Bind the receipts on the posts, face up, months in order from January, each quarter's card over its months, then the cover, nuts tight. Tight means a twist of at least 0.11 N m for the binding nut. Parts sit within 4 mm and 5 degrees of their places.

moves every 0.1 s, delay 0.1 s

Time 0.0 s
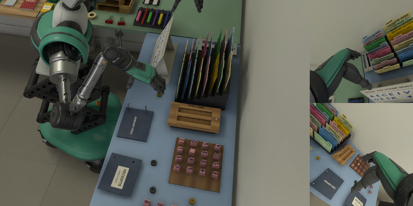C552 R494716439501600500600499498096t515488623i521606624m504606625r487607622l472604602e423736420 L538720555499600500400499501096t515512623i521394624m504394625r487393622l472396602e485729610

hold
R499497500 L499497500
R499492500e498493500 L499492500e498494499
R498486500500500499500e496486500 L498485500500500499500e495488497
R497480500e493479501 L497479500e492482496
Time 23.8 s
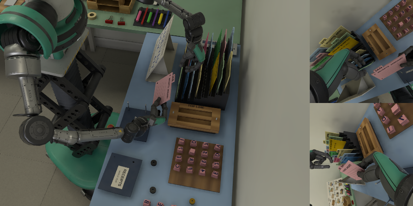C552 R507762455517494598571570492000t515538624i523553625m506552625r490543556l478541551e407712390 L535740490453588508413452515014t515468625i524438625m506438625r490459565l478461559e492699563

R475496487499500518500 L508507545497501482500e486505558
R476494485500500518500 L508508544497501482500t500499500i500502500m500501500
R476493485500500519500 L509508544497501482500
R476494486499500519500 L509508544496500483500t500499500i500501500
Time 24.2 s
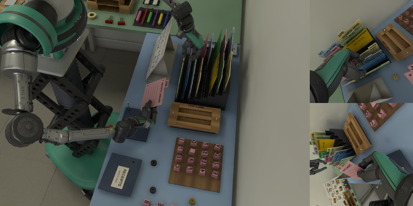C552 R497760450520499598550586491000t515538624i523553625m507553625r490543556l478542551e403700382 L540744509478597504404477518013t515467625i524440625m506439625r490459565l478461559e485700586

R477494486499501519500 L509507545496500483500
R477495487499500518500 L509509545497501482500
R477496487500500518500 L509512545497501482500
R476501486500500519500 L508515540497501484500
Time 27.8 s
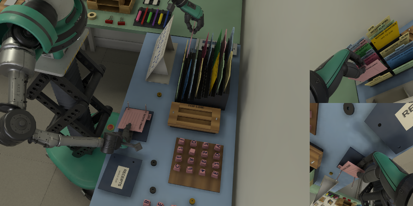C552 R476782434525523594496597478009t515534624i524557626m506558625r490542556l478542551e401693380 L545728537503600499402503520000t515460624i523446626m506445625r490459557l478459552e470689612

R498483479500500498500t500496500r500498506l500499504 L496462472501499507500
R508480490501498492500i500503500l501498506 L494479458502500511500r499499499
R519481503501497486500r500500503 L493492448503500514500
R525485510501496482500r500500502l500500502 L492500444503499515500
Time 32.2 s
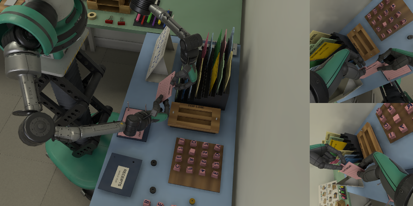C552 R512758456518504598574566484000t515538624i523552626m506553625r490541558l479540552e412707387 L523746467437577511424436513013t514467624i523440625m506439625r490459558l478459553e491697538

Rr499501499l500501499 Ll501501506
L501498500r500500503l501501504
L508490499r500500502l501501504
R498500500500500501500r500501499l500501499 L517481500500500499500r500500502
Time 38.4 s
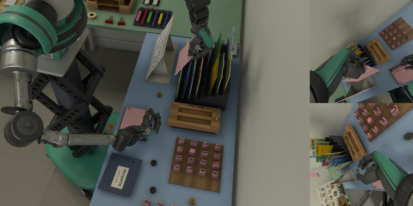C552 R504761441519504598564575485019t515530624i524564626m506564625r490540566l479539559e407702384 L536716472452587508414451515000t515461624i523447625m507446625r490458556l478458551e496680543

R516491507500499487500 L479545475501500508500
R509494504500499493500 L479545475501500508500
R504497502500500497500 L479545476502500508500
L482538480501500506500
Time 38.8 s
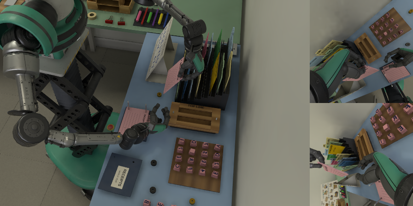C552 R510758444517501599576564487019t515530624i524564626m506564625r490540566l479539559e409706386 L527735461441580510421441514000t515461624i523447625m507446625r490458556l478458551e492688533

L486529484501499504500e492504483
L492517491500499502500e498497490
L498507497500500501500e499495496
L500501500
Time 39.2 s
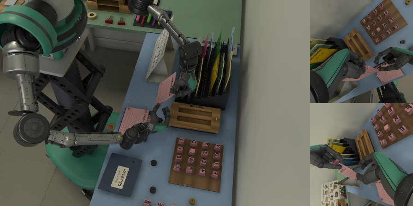C552 R510758444517501598576564486019t515530624i524564626m506564625r490540566l479539559e409706386 L522746456437577511424436513000t515461624i523447625m507446625r490458556l478458551e490688528

hold
hold
L500499500
hold
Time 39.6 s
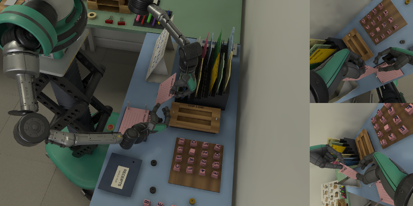C552 R510758444517501598576564486019t515530624i524564626m506564625r490540566l479539559e409706386 L522746456437577511424436513000t515461624i523447625m507446625r490458556l478458551e490688528

R501498504496500501500
R502496509491500501500
R504495515491500501500
R504498521494500501500t500502500i500496499m500497500
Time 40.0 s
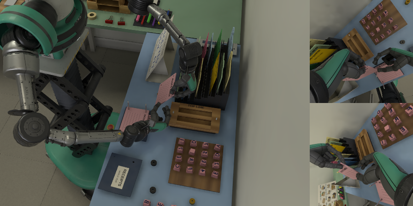C552 R511758446517508598575563481019t515530624i524564626m506564625r490540566l479539559e410702385 L522746456437577511424436513000t515461624i523447625m507446625r490458556l478458551e490688527

R504500522t500504500i500493499m500495500
R503501519t500504500i500494500m500495500
R501501512t500504500i500496500m500495500
Rt500504500i500495500m500495500
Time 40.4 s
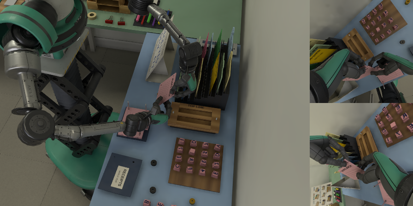C552 R513758454517512598575563479010t515534624i524558625m506559625r490540566l479539559e414702385 L522746456437577511424436513000t515461624i523447625m507446625r490458556l478458551e490688527

Rt500504500i500495500m500495500
Rt500504500i500495500m500495500
Rt500504500m500495500
Rt500504499i499498499m500499499
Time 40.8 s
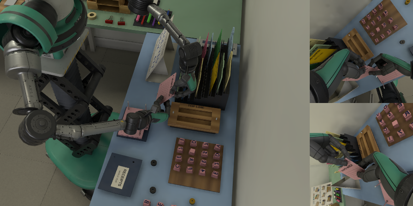C552 R512758455517512598575563479002t515537625i525553626m506553626r490540566l479539559e414702385 L522746456437577511424436513000t515461624i523447625m507446625r490458556l478458551e490688527

Rt501509497i498496498m500498498r500500497l500501498
Rt501513494i498494497m499496496l501500497
Rt501512496m499495497r500500497l501501497 Lt501491497i499503499m499504498
Rt501512496i498493497m499493497r500500497l501501498 Lt500497499i500501499m500501499
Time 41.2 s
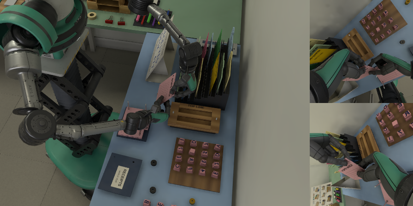C552 R512758455517512598575563479000t515538624i524553625m506553625r490540563l479539557e414702385 L522746456437577511424436513000t515461624i523447625m507446625r490458556l478458551e490688527

Ri498493498m500494498r500500497l500500498 Lt500501500i500499500m500499500
Rr500500497l500500498 Lt500501500i500499500m500499500
Lt500502500i500498500m500498500
Rr500501497l500501498 Lt500502500i500497500m500498500
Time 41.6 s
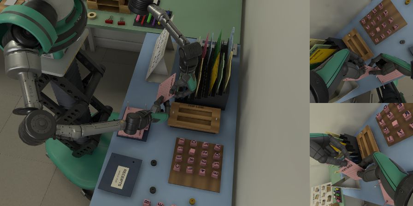C552 R512758455517512598575563479000t515538624i524553626m506553625r490540560l479540554e414702385 L522746456437577511424436513003t514463624i524445625m506444625r490458556l478458551e490688527

Lt501505500i500494500m500495500r500501501l500501501
Lm500495500r500503503l500500503
Rr499501498l500501498 Li500496500r500501506l500501504
Lt500501500r500501505l501502506
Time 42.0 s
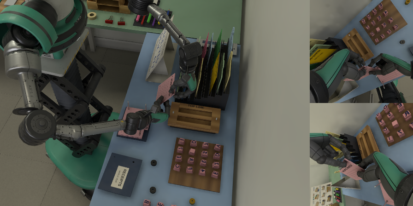C552 R512758455517512598575563479000t515538624i524553626m506553625r490541558l479541553e414702385 L522746456437577511424436513013t515467624i524440625m506439625r490460558l478458553e490688527

L501498500
Rr500502499 L508490499r500500502l500500502
R499500500 L517481502500500499500r500500502l500500502
R493504498500501503500 L523479518499500493500r500500502e511488520
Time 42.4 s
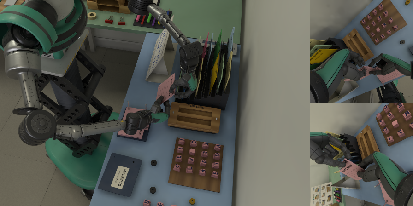C552 R512758455517512598575563479000t515538624i524553626m506553625r490543556l478542551e414702385 L524743456437577511424436513014t515468624i524438625m507438625r490460563l478460558e489685525

R485508496501501507500 L525484536498500488500r500500502e520495551
R480506493502502511500 L524490550497500485500r500500502l501501501e520500569
R477501492502502514500 L522493554496501484500e513502570
R477495489502502516500 L521494555497501484500e506500567
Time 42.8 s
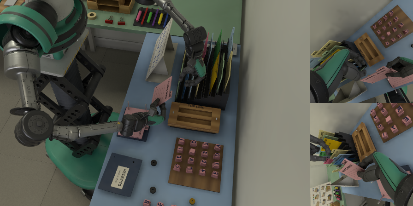C552 R506761452519512598566572478000t515538624i524553626m506553625r490543556l478542551e411697383 L535738470451587508414450515014t515468624i524438625m507438625r490460566l479461560e496684549

R478493488503502517500 L520495553497500485500t500499500i500501500m500502500e500500561
R479494487503502518500 L520497552497500485500t500497500m500501500l500500499e495500558
R478495487503502518500e491480494 L521498552497501484500t500499500m500501500e490500556
R477496488503502518500 L522499553497501484500t500498500m500501500e486500553
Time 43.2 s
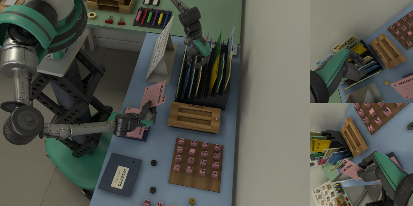C552 R497758448519513597546586480000t515538624i524552626m506553625r490543556l478542551e407688379 L544737492472596504406472517012t515466624i524439625m507439625r490460566l479461560e495684574

R477497489503502517500 L521498554497501484500t500493498i500503499m500504499r500499498l500499498e482499551
R476501489503502517500 L521500554497501484500t500499500i500499500m500501500r500499500l500500501
R476503488503502517500 L521500553497500484500t500502501i500500501m500499501r500500501l500500501
R476511488503502517500 L521507551497500484500m500498501
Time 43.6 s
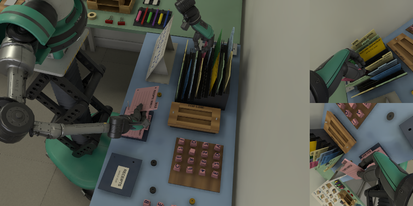C552 R488758443521513597523596482000t515538624i524552626m506553625r490543556l478542551e402684378 L554736514496600500402496519007t515463623i524440625m507441625r490459565l478461559e486684595

R477518488503502516500 L519514547498500485500
R481521490503501514500 L515520537498501489500t500501500
R485518493502501511500 L510522526498501492500
R491511497501500506500 L506517514
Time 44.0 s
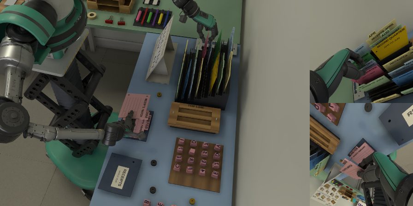C552 R479765438520513597501599486000t515538624i524552626m506553625r490543556l478542551e401685378 L562742532514599497403514520011t515466625i524440626m507440626r490460566l478461560e478687605

R496505498500500503500 L503508506500499498500
hold
hold
hold
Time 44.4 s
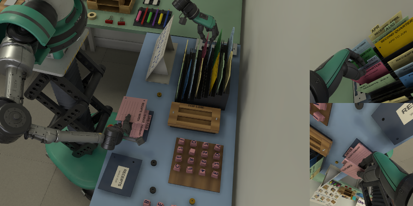C552 R477767438520514597497599486000t515538624i524552626m506553625r490543556l478542551e401685378 L563745534517598497403517519011t515466624i524440626m507440626r490460566l478461560e477687606

R501503500499502499500 L499505501499500497500
R501506499499504499500 L498510501499500495500
R500507500499503500500 L497513501499499496500e498502502
R500506500 L497511500t500497500i500504500m500503500
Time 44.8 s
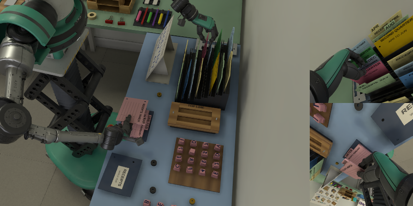C552 R477769437523515596497599486000t515538624i524552626m506553625r490543556l478542551e401686378 L563748534521598496404522519011t515466624i524440626m507440626r490460566l478461560e476688606

R500506500 L495509501t500495500i500506500m500506500
R500507500 L493507501t500495500i500506500
R500510500 L493506502t500495500i500507500m500506500
R500511500 L494505502t500495500m500505500
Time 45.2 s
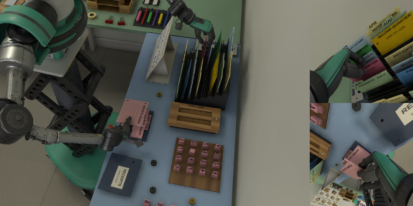C552 R477772437524515596497599485000t515538624i524552626m506553625r490543556l478542551e403687378 L561752535522597495404523518001t515462625i524446626m507445626r490460566l478461560e475689607

R500507500 L496503501t500498499i500503499m500502499
Lt501493497i499504498m499503497r500500498l501500499
Lt501488495i498506497m499505496r500500497l501500497
Lt501487495r500500497
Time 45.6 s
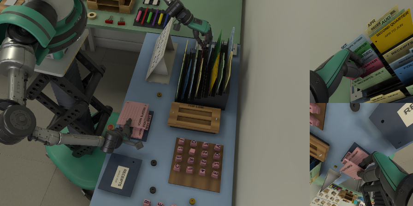C552 R478775437524515596497599485000t515538624i524552626m506553625r490543556l478542551e403688379 L560753535522597496404523518000t515461624i524448626m506447625r490460565l479461559e475689608

Li498507497r500500497l501500497
Lr500500497
R500503501498500500500 L500496500501500502500m500506497r500500497l501500498
R500510502495500501500 L501490500501500505500t502488496r500500497l500500498
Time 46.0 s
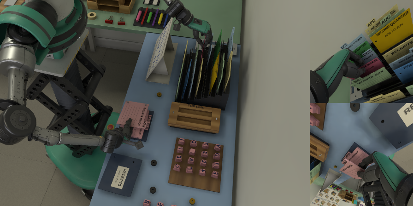C552 R478775437524515596497599485000t515538624i524552626m506553625r490543556l478542551e404688379 L560753535522598496404522518000t515460624i524448625m506447625r490460561l479461556e475689607

R500514502493501501500t500507498i499497499m500498499 L502480500502500509500
R500515502493501502500t499500500i500500501m500501500 L503469500503500513500r500499497l500500498
R500511503495500501500t500499500i500501500 L502457500502500513500
Rt500498500i500501499m500501500 L500449500501501508500
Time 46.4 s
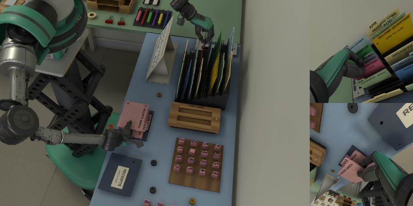C552 R478780438524524594495597476002t515538624i524554627m507554625r490543556l478542551e406689379 L560744535508600499402508518000t515460624i524448625m507447625r490460558l479461553e478684606

R499501496t500498500i500502499m500502500 L498444500m499505498r499499499l500499499
R497500487t500497500i500503500m500503500 L497443499501500501500e502480501
R495495480t500492500i500510500m500509500r500498504l500499503 L493453488501499504500e509483492
R495486477500500499500t500494500i500508500 L486469471502500509500m499506497r500499499l500499499
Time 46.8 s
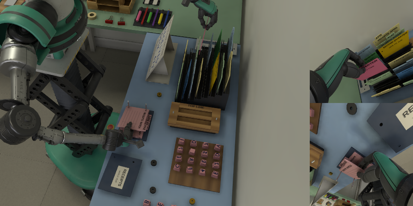C552 R477781435523525594495597475008t515534624i524557626m507557625r490543556l478542551e404688379 L559721535503600499402503519000t515460624i524448625m507447625r490459557l479460552e479677605

R503480484500499495500t500497500r500498507l501498506 L480486457503500513500
R514482497501498488500 L478495451503499514500
R522484508501496483500r500500504l500500503 L477499450503499515500
R525487511501496482500r500500502l500500502 L477500451503500515500
